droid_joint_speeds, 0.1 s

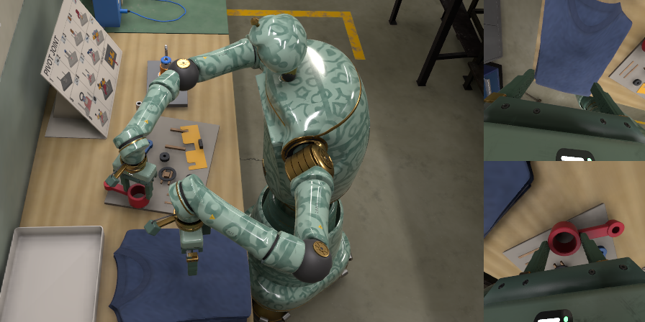R joints 107 -16 -92 48 -122 109 -31, 560 119 866, -1 0 -100, 86 -50 -1, 61. L joints 151 76 -112 108 160 -139 86, 439 416 1024, 0 0 -100, 0 -100 0, 110. Torso joints 192. Base. Camera 500 1082 2164, -15 -62 -77, -99 15 7

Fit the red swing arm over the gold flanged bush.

[0.15, 0.45, 0.16, 0.82, -0.04, 0.24, 0.97, 0.54, -0.02, -0.01, 0.00, -0.02, -0.02, 0.02, -0.02, 0.00, 0.000, 0.000, 0.000, 0.00]
